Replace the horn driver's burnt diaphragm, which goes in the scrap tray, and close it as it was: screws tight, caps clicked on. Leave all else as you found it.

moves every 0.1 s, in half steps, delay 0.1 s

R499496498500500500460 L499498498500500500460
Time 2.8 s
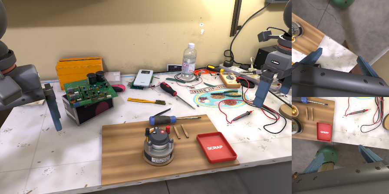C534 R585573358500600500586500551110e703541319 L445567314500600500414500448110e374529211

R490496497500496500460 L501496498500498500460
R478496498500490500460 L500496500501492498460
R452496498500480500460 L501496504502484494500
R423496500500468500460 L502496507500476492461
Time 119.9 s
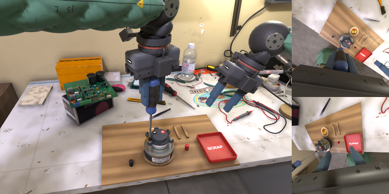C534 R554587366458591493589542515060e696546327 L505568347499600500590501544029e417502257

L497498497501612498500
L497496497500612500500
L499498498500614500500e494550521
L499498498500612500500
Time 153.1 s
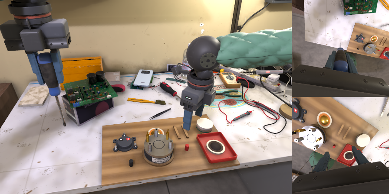C534 R536600366501600500566500575070e662531348 L448555347500600499598501517029e392511234

R431496521501552502500e421480529
R429496521501554502500e419480526
R431496521502554501500e417484525
R435498520500550500500e422488523
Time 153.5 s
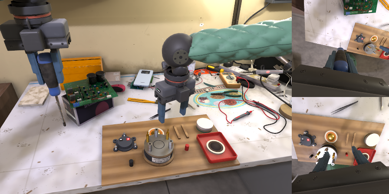C534 R521600371500600500590500543070e647526353 L448555347500600499598501517029e392511234

R449502516500540500500
R466508511502528501500
R482528503502514501500
R494548498
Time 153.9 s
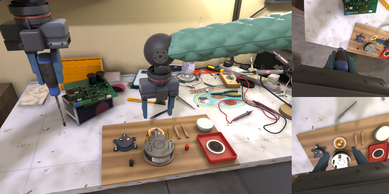C534 R511602374500600500598500517070e635523356 L448555347500600499598500517029e392511234

R499558498e481528513
R499554498e484524512
R499538498
R501526496
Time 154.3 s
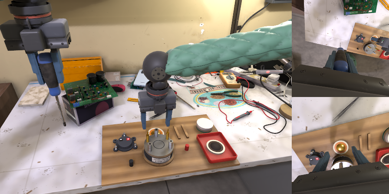C534 R510614374500600500599500517070e632528358 L448555347500600499598500517029e392511234

R501510496
R501500498
hold
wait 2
R501502498
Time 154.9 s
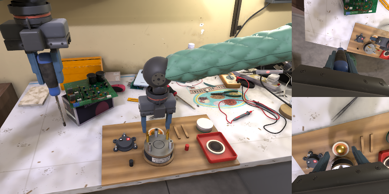C534 R510617374500600500599500517070e632530359 L448555347500600499598500517029e392511234

R501506498
R501514498
R501520498
R499518498
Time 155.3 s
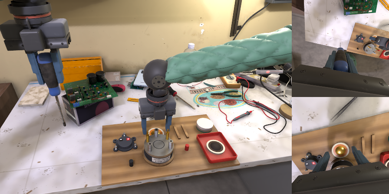C534 R511620374500600500599500517070e632531359 L448555347500600499598500517029e392511234

R499510498
R501504498
R501498498
hold
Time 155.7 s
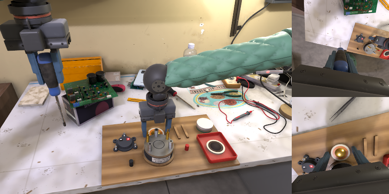C534 R511623374500600500599500517070e632532360 L448555347500600499598500517029e392511234

R499496498500500500494
hold
hold
R499496498500500500494
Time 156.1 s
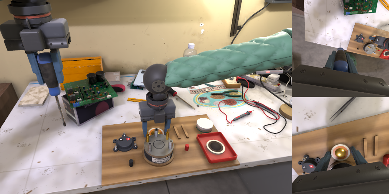C534 R511623374500600500599500517064e632532360 L448555347500600499598500517029e392511234

hold
R501496498500500500494
hold
hold
